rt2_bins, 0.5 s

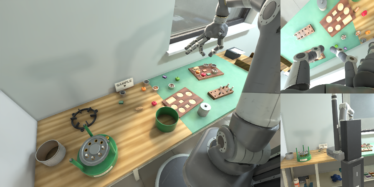R 370 -451 362, 1 1 -100, 83 55 1, 17, tips 0 -22 176, 30 124 157, 0 19 178, -30 124 157. Camera 184 353 767, 48 -50 -72, -74 -67 -4

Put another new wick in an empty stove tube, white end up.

0 63 58 121 129 129 136 227 128 128 128 128 128 128 128 128 128 128 128 128
